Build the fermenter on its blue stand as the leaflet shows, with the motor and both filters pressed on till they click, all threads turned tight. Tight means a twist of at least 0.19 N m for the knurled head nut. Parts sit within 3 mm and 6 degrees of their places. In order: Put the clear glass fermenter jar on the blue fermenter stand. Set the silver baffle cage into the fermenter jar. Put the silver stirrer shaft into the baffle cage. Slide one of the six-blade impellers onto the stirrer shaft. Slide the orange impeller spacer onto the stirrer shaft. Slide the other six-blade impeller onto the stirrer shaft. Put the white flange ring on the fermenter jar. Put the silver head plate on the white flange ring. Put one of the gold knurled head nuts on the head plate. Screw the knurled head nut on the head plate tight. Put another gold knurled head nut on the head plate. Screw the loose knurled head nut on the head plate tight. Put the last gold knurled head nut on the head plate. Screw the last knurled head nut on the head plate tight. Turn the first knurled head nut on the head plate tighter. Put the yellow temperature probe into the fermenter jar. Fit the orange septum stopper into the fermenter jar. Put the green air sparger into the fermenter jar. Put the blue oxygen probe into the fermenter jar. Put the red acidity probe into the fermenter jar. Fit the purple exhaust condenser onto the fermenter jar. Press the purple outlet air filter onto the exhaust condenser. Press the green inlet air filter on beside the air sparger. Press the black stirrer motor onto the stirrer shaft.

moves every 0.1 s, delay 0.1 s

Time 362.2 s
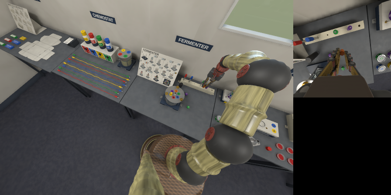C564 R626689370501600500578500438016e582562293

R446487490500494501500
R446486491500495501500
R446486491499495501500
R447486490499495501500
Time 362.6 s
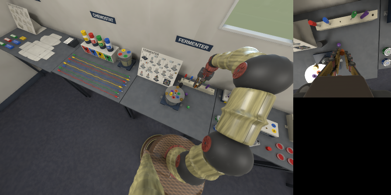C564 R603684367501600501583500444016e570553287

R447486491500495501500
R447486491500494501500
R448488491500494501500
R451492491500495501500
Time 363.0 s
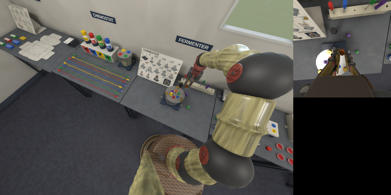C564 R577678363501600500588499452016e556546280

R464503493500497501500
R480512496500498501500
R493515498
R499512499
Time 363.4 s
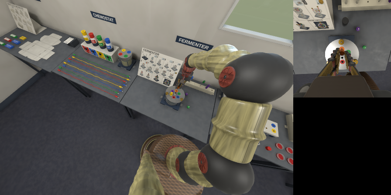C564 R565679361501600500590500456016e553546280

R500506498500500500500
hold
hold
hold
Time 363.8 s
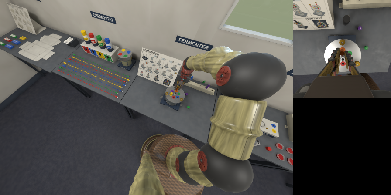C564 R563683361500600500590500456016e552547281

hold
hold
R502498499
R503498499
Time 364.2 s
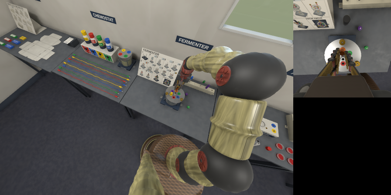C564 R564683361500600500590500456016e552547281

hold
hold
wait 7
R500499498
R500499497
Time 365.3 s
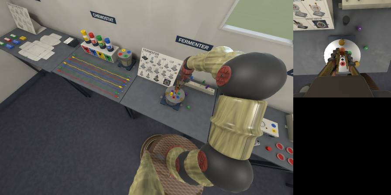C564 R564683361500600500590500456016e553547281

R499499496
R499500496501500500500
R500501497
R500501497
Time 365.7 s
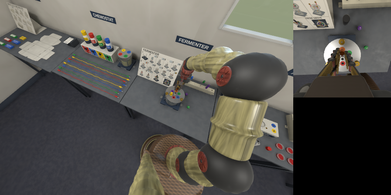C564 R564684360500600500590500456016e552547280

R500503498
R500504498
R501504499
R501503499
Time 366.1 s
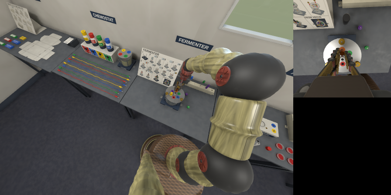C564 R564686360500600500590500456016e552547281

R501504499
R500505498
R500507499
R500508498
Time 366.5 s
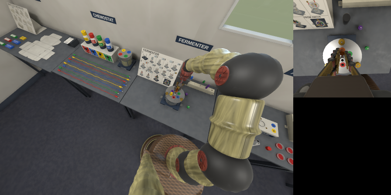C564 R564687361500600501590500456016e553548283

R500510498
R500511498
R500511497
R500513496
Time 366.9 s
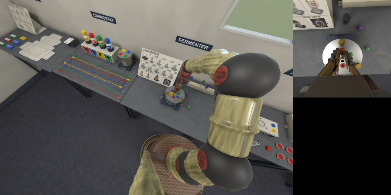C564 R564688361500600501590500456016e553549284

R500514496
R500514495
R500498499500500500500
R500498498
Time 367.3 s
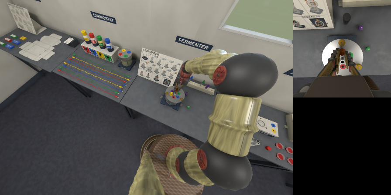C564 R564690361501600502590500456016e553550285

hold
hold
hold
hold
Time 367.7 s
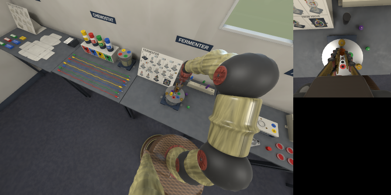C564 R563690360501600501590500456016e552549283

R501498498500500500510
R501498498499500500506
hold
hold
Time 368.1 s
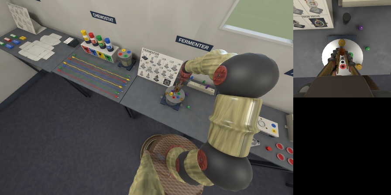C564 R564690360501600501590500456016e553549283

hold
hold
R500497499
R502489500
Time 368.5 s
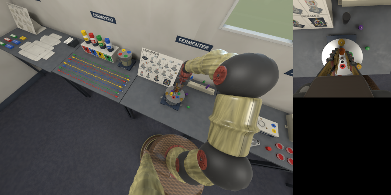C564 R564689360501600500590499456022e553549283

R506479501500501501512
R520478506499506501500
R535484512499512501500
R546493517500516500500
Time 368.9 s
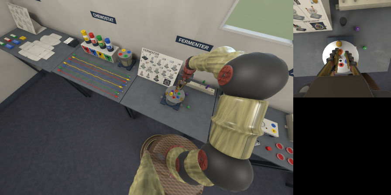C564 R570682362500600500587500451022e554547282

R549499519500517500500
R548501518500517500500
R548501517500517499500
R548500517501516499500
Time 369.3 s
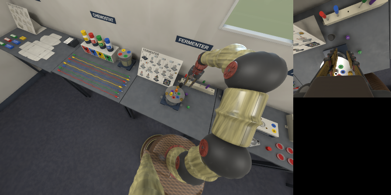C564 R589682370499600499572500431034e563552287

R548501517501516499500
R548501518501516499500
R548501518500516499500
R548501518500516499500
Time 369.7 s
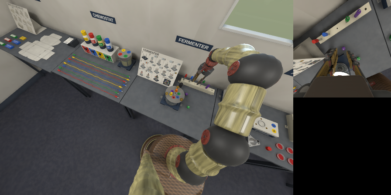C564 R610683378499600499554500416034e573559294

R548501517501516499500
R545501516501516499500
R541501514501514499500
R530500510501511499500
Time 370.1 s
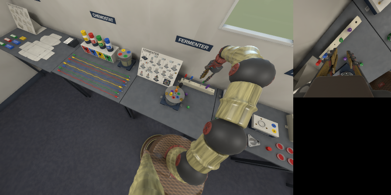C564 R629684385499600499533500405034e583569300

R518499506501507499500
R508498502
R502498500
R500498500500500500500
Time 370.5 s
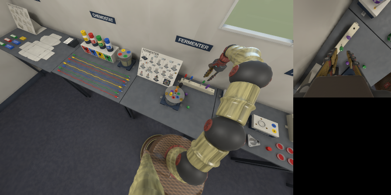C565 R636685387500600500524500403034e588574303

hold
hold
hold
hold
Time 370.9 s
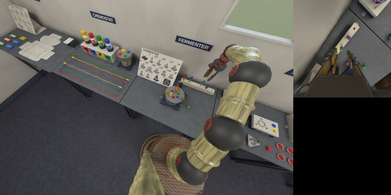C565 R637685388499600500524500403034e588575303

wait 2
R499499498
hold
R499498498
hold
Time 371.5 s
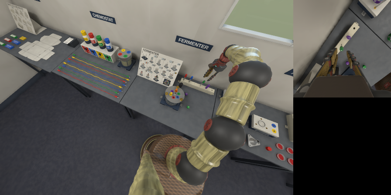C565 R636685388499600500524500403034e588574303

R499498499
hold
R500503499
R499514500
R499521500
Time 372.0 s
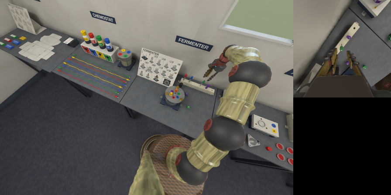C564 R636686388500600500524500403034e588575303

R499521500500500499500
R500517499
R499515498
R500511498
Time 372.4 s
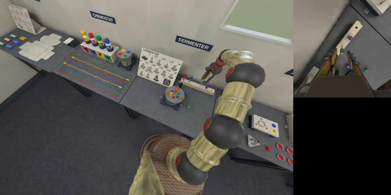C565 R636695388500600499524499403034e589579305

R500504499
hold
R500498499501500500477
hold
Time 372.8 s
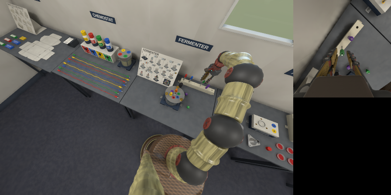C565 R636698388500600500524500403034e589581306

hold
hold
hold
hold
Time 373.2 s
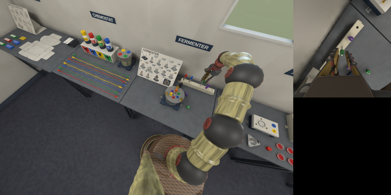C565 R636698388500600500524500403019e589580306

hold
hold
R499498499500500500493
R499498499500500500504
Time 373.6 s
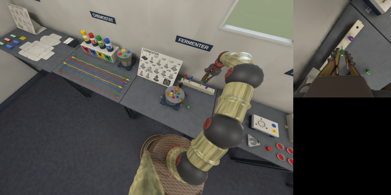C565 R636698388500600500524500403016e589580306

hold
hold
hold
hold
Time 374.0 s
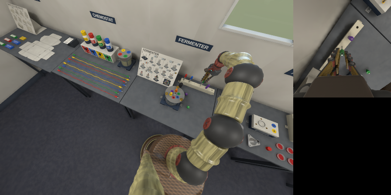C565 R636698388501600500524500403016e589580306

hold
hold
R500487499
R500474498
R499459498
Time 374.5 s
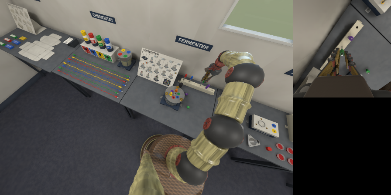C565 R636695388500600500524500403016e589580306

R494453495500501500500
R481457489499507500500
R468467481499514500500
R460475477499517500500
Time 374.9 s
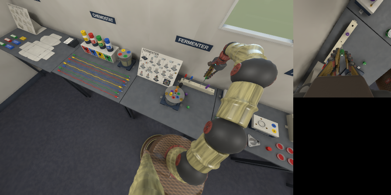C564 R630678385501600500518500402016e585569300

R457478476500518501500
R457480475500518501500
R457480475499518501500
R457480475499518501500
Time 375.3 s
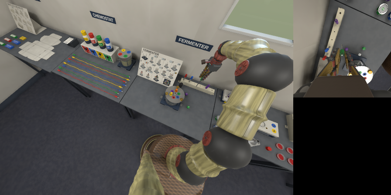C564 R613669376501600501491501400016e574555290

R457481475499518501500
R458480474499518501500
R458480474500518501500
R457482474500518501500
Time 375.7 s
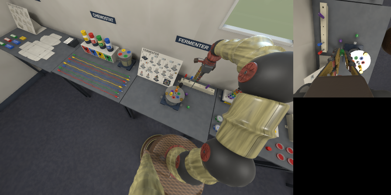C564 R592660365501600501462501407016e561543276

R456484474499518500500
R457488475499518500500
R460492477499517501500
R471499482500513501500
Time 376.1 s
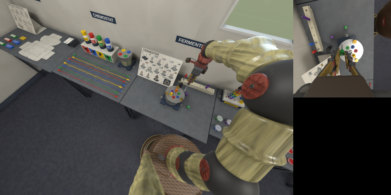C564 R576656356501600500442501418016e555538267

R483506489500508501500
R494510495
R499510499
hold
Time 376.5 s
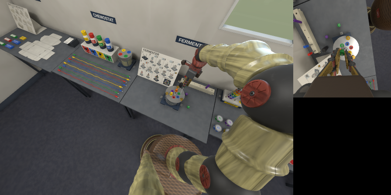C564 R570659353500600500434500425016e552537264

R500500498
hold
hold
hold
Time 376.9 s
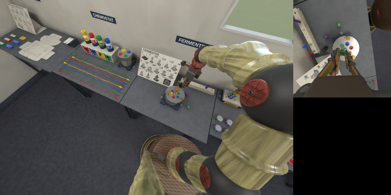C564 R569660352500600500434500425016e552537264

hold
R502499499
R502499499
hold
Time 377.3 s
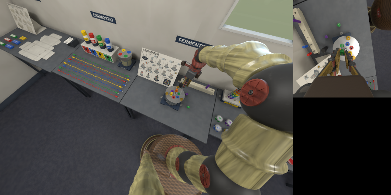C564 R570660353500600500434500425016e552537264

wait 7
R500498499
hold
R499499500
R498500501
R497500501
